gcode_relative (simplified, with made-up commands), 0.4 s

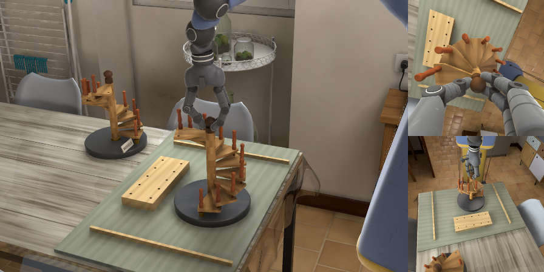R 697 -22 1045, -7 -1 -100, -87 -49 6, 14, tips 0 -19 176, 15 18 178, -15 17 178. Base. Camera -166 1087 1735, 55 -69 -46, -79 -61 -3

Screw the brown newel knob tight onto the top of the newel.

G91 G1 X0.4 Y-2.8 Z-0.1 A-0.2 B-0.2 C-42.1 S0.4
